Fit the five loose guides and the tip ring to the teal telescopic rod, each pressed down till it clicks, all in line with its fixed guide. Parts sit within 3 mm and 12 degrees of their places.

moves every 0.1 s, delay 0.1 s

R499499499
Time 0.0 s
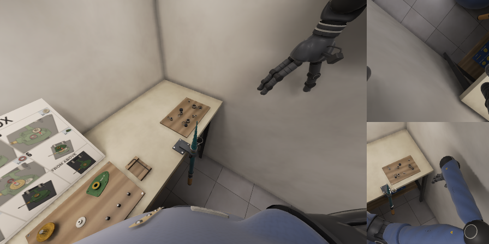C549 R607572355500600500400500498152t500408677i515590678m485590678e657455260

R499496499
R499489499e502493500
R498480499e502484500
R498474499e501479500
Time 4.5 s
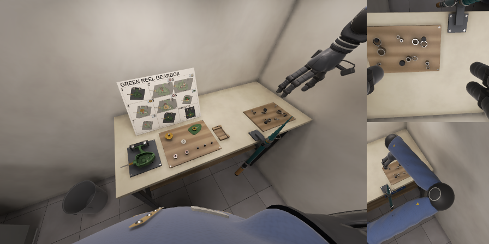C549 R635586371489598514405494468117t500427677i515566678m485566678e675474255

R546532524507488504500t500508500i500488500m500488500
R543535523507489504500t500508500i500488500m500488500
R541540521506490504500t500509500i500488500m500488500
R535543517505491504500t500509500i500488500m500488500
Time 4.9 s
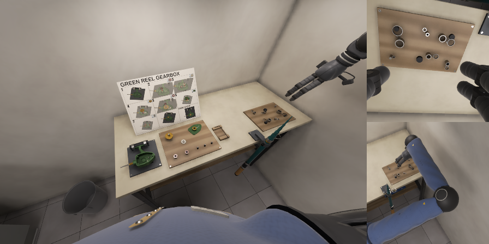C549 R654600382478596519413490451094t500436677i515552678m485552678e683488257

R527544513505492503500t500510500i500488500m500488500
R516538508504494502500t500509500i500488500m500488500
R506526503503496501500t500510500i500488500m500488500
R500512500t500511500i500489500m500489500
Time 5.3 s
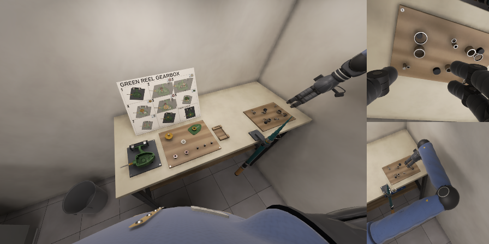C549 R666618388471593521421488440068t500447677i515538678m485538678e687500263

Rt500512500i500494500m500494500
Rt500512500i500496500m500496500
Rt500513500
R500499499t500504499i500496499m500496499
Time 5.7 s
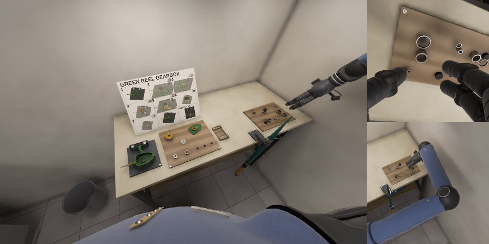C549 R667621388470593522422489439045t500461677i515529678m485529678e688502263

Rt500512496i500489497m500489497
R499498499t500504499i500498499m500498499
R498497498t500511498i500494499m500494499
Rt500499502i500506502m500506502
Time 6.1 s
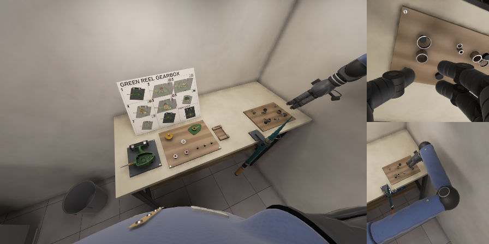C549 R667622388470593522421489439026t500472675i515522676m485522676e688502263

R498497499
hold
hold
R496505505501501502500t500499500i500501500m500501500
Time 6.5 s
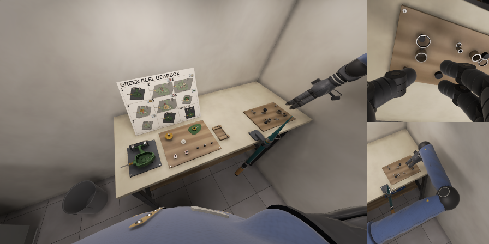C549 R666621388470593522421489439032t500472677i515526678m485526678e688502263

R493513511503502504500
R492522514503502504500
R493525513503501504500
R494525510503501503500
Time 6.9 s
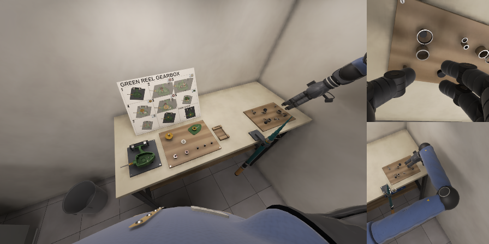C549 R664627393467591525421487440033t500471677i515527678m485527678e689507266

R496524505
R498518501
R499510499
R499505498
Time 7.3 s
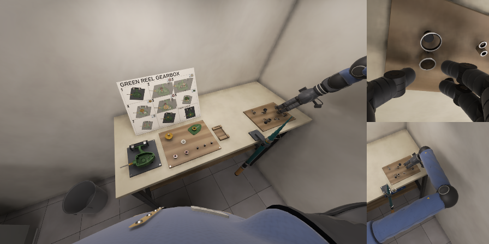C549 R663638396464589527421486440033t500471677i515527678m485527678e690513269

R499502499
hold
R499499499
hold
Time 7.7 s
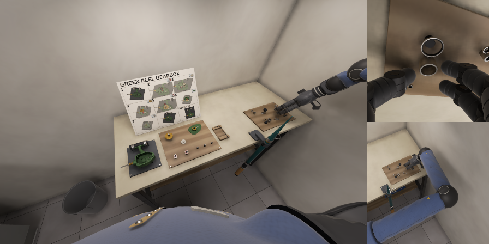C549 R663640396464589527421487441033t500471677i515527678m485527678e691515269

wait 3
R498498499
R498497499
hold
hold
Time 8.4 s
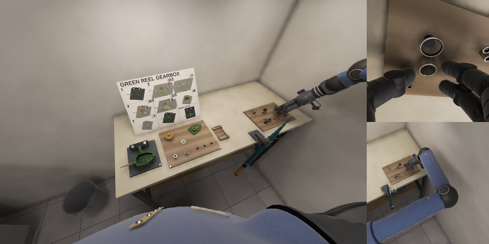C549 R662640396464589528421487441033t500471677i515527678m485527678e691515269

hold
R499500499
R499501499
hold
R499499499
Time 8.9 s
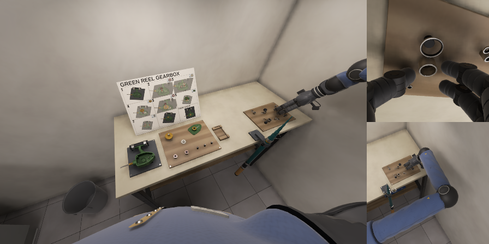C549 R662640396464589527421487441033t500471677i515527678m485527678e691515270

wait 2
Rt500504500i500495500m500495500
Rt500505500i500494500m500494500
Rt500505500
Rt500505500i500494500m500494500
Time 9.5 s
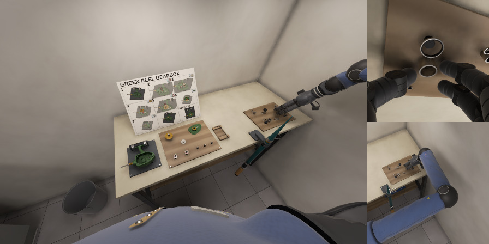C549 R662640396464589528421487441027t500474677i515524678m485524678e691515270

Rt500505500i500494500m500494500
Rt500502500i500498500m500494500
Rt500499500i500500499m500494500
Rm500494500
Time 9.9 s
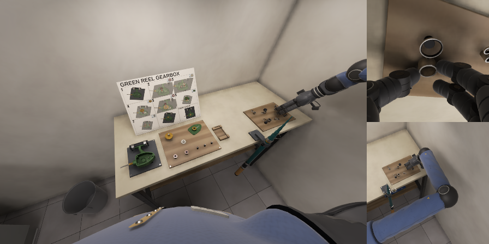C549 R662640396464589528421487441019t500478677i515521679m485517678e691515270

Rm500494499
Rm500494500
Rm500494500
Rt500503499i500498499m500499499
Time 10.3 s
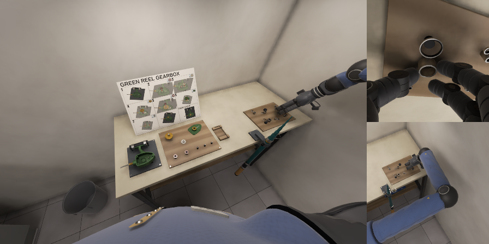C549 R662640396464589527421487441017t500476677i515521678m485511678e691515270

Rt500506498i500496499m500499498
Rt500509497i500494498m500498497
R499497499
R499493499t500506498i500493498m500498499
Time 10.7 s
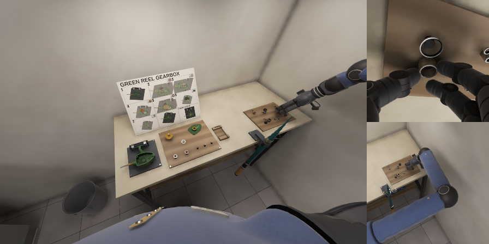C549 R662640396464589528421487441013t500479676i515521678m485508676e691515270

R499486498
R497474497500497500500i500492498
R494462493500492500500
R488454485500486500500
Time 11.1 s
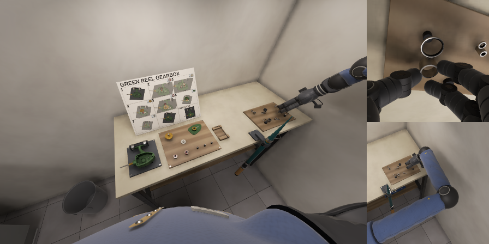C549 R662635395464589527422487439011t500480676i515522678m485506675e690513268

R481449477499482500500
R475450470498479500500
R471454466498478500500
R469459463498477500500
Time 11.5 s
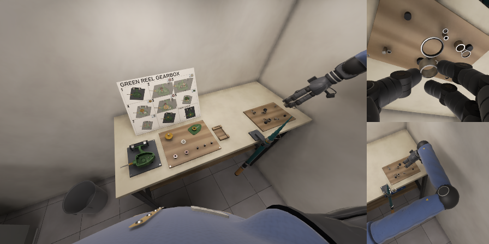C549 R655615387459590517438487422011t500480676i515521678m485506675e687499264

R468461461498476500500
R467463459498476500500
R466465459498476500500
R465467458498475500500
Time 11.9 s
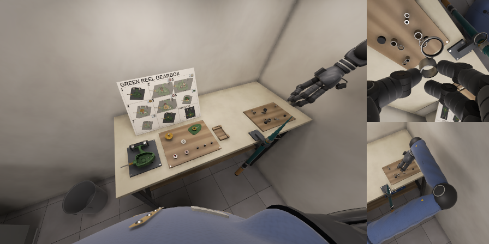C549 R643599370457590502466486407011t500480676i515521678m485506675e679483259

R464469457498474499500e467454501
R464471457498474499500e464455501
R464473457498474500500e466461500
R465477458498474500500t500504499i500491497e478476500
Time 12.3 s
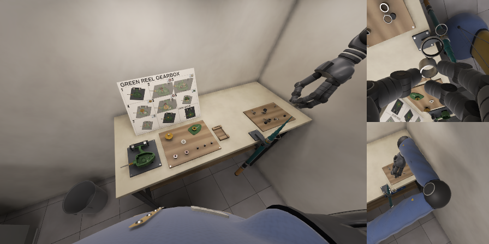C549 R628587352461591486501485401011t500480676i515521678m485506675e667464256

R468481461498474499500e492492502
R476490471498478499500e500502508
R485496483498483500500e501504512
R492499492e501503511
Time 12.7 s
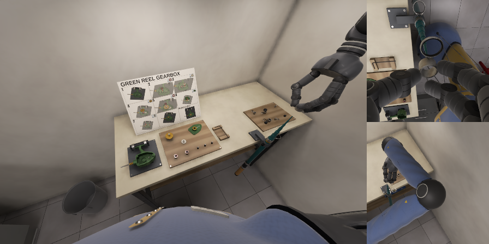C549 R617579337470591472535483408011t500480676i515521678m485506675e662458255

R496499497499497500500e500501507
R498499498
hold
hold
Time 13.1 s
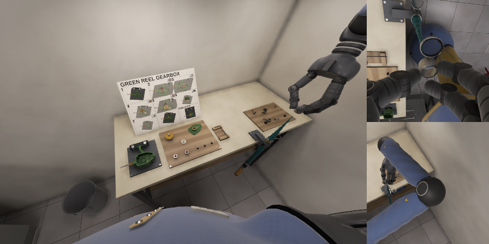C549 R615580335473591469542482411011t500479676i515521678m485506675e662459256

hold
R499500500500499501500
R499502501501499501500
R499506501
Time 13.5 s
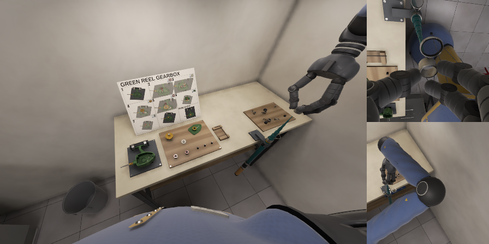C549 R615580335472591468543482412011t500479676i515521678m485506675e662459257

R499511500
R498517499
R498521498
R499524498
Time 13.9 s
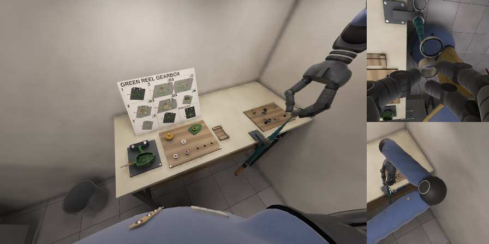C549 R615586335472591469543483412011t500479676i515521678m485506675e664462259

R499525499501500500500
R499526499
R499526499
R498527499
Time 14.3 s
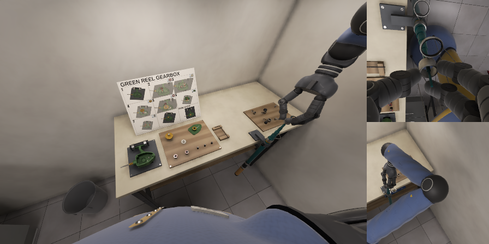C549 R615598335472591469544483412011t500479676i515521678m485506675e668467263

R498526499
R499524498
R499521498
R499519499
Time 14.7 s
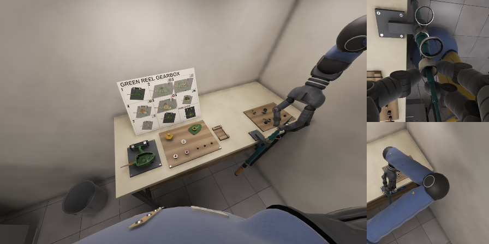C549 R614609335472591469544483412011t500479676i515521678m485506675e671473268

R499515499
R499512499
R498508499
hold
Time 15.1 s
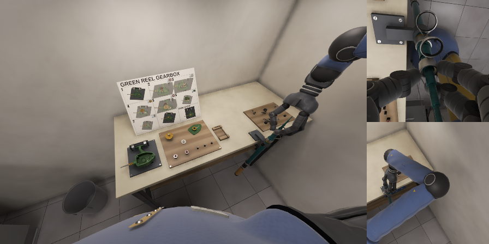C549 R614616335472591469544483412011t500479676i515521678m485506675e673477271

R499500499
hold
hold
R499501499500501499500
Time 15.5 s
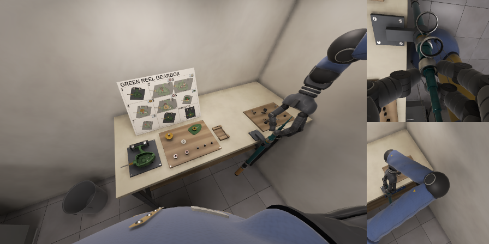C549 R614617335472591469544484412011t500479676i515521678m485506675e673478272

R499504499500502499500
R499505499
R500503499
R499503499
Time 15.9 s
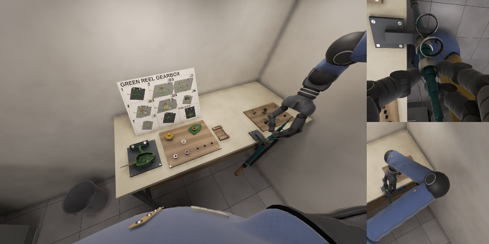C549 R614619335472591469542483411011t500479676i515521678m485506675e674479272

R499506499
R499509499
R499510499
R499509499
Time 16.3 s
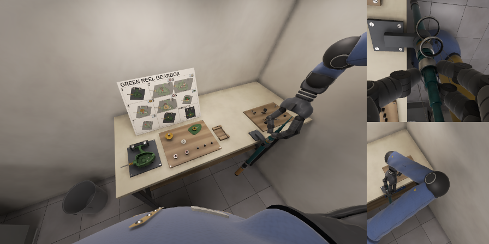C549 R614623335472591469542483411011t500479676i515521678m485506675e674481274

R499507499
hold
hold
Ri500491497
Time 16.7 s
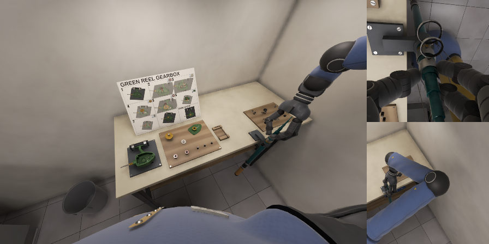C549 R614625335472591469542483411011t500480676i515521678m485506675e675482275

hold
Rt500503499i500493497
R499500499t500501500i500498499
Rt500499500i500501500m500501500
Rt500498500i500502500m500503500
Rt500496500i500503500m500504500
R499496499t500496500i500504500m500504500
R499493499i500503500m500504500
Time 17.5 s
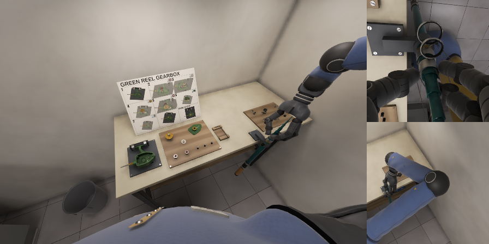C549 R614626335472591470542483411017t500476676i515524678m485508675e675482276

R499492499t500500501i500499500m500511502
R499493499t500501500m500512502
R499495499m500510502
Rm500506501
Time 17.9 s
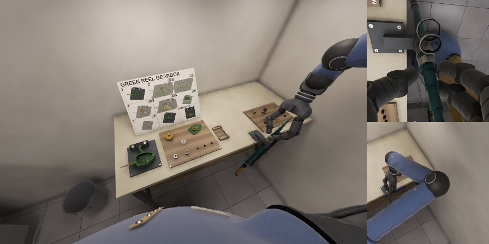C549 R614623335472591470542483411023t500475677i515524678m485519677e674481274

Rm500503501
Rt500499500
Rt500504500i500497500m500497500
Ri500496500m500496500
Rt500505500i500496500m500495500
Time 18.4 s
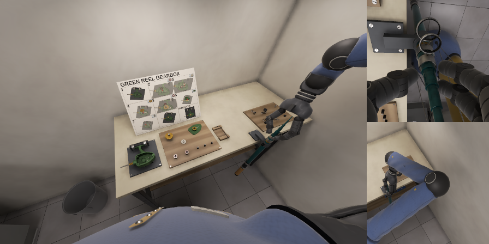C549 R614623335472591470542483411024t500476676i515523678m485522678e674481274

Rt500504500i500496500m500496500
Rt500504500i500496500m500496500
Rt500499500i500501500m500495500
Rt500499500i500501500
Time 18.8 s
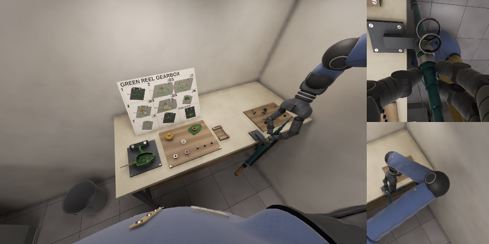C549 R614623335472591470542483411015t500481677i515519678m485517678e674481274

Rm500495500
Rm500495500
Rm500495500
Rm500495500
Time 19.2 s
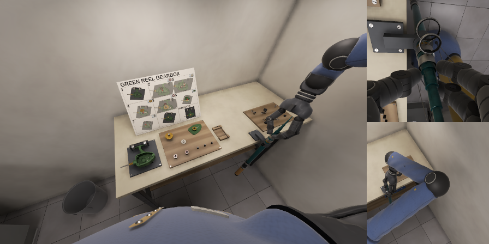C549 R614623335472591470542483411014t500480677i515520678m485512678e674481274

Rt500507497i500495498m500496498
Rt500520492i500485495m500488494
Rt500530485i500476490m500480489
Rt500531483i500474489m500480489
